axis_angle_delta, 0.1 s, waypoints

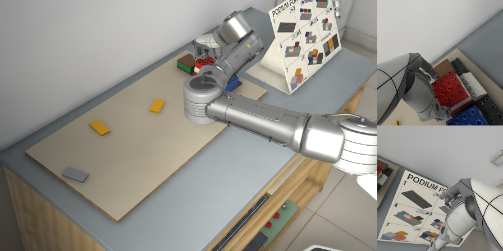R 609 -178 299, 0 0 -100, 100 0 0, 104, tips 9 -10 133, 25 112 135, 7 113 135, -11 113 131. L 761 146 74, 0 -1 -100, -96 -29 0, 38, tips 13 -13 133, 16 -87 135, 7 -49 68, -11 -47 60. Base. Camera -295 985 979, 60 -45 -66, -54 -84 9

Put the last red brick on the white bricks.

right position: 0.1 0.1 0.0
left position: 0.1 0.2 0.2; rotation: 0.49 0.18 -0.85 0.7; gripper: 4.0; thumb: 0.0 0.1 0.0; index: 0.0 -0.1 0.0; middle: 0.0 0.1 0.0; ring: 0.0 0.1 0.0
base: 0.0 0.0 0.0
